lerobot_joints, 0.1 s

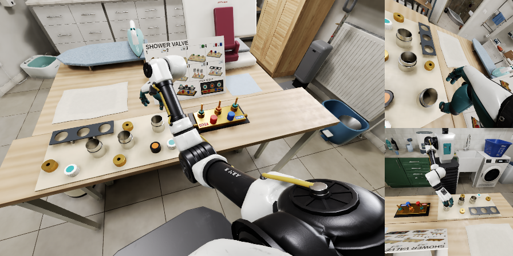R joints 44 -2 84 19 -95 -29, 616 -156 137, 0 -1 -100, 80 60 0, 57, tips 15 10 124, 24 82 125, 6 83 125, -10 41 66, -21 39 59. Torso joints 335. Base. Camera 82 -41 630, 54 -32 -78, -48 -88 2
{"j1.pos": 44.1, "j2.pos": -1.7, "j3.pos": 84.4, "j4.pos": 19.1, "j5.pos": -94.6, "j6.pos": -29.0, "grip.pos": 59, "thumb_x.pos": 14.6, "thumb_y.pos": 10.5, "thumb_z.pos": 124.1, "index_x.pos": 24.0, "index_y.pos": 82.2, "index_z.pos": 125.4, "middle_x.pos": 5.9, "middle_y.pos": 82.5, "middle_z.pos": 125.4, "ring_x.pos": -9.7, "ring_y.pos": 40.7, "ring_z.pos": 65.5, "little_x.pos": -21.2, "little_y.pos": 38.9, "little_z.pos": 59.5, "t1.pos": 335.2, "forward.pos": 0.0, "left.pos": 0.0, "turn_left.pos": 0.0}

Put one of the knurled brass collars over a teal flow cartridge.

{"j1.pos": 48.8, "j2.pos": -7.0, "j3.pos": 75.5, "j4.pos": 18.5, "j5.pos": -92.4, "j6.pos": -35.1, "grip.pos": 59, "thumb_x.pos": 14.7, "thumb_y.pos": 10.6, "thumb_z.pos": 124.1, "index_x.pos": 24.0, "index_y.pos": 82.4, "index_z.pos": 125.4, "middle_x.pos": 5.9, "middle_y.pos": 82.6, "middle_z.pos": 125.4, "ring_x.pos": -9.7, "ring_y.pos": 40.8, "ring_z.pos": 65.7, "little_x.pos": -20.9, "little_y.pos": 38.9, "little_z.pos": 59.5, "t1.pos": 335.2, "forward.pos": 0.0, "left.pos": 0.0, "turn_left.pos": 0.0}
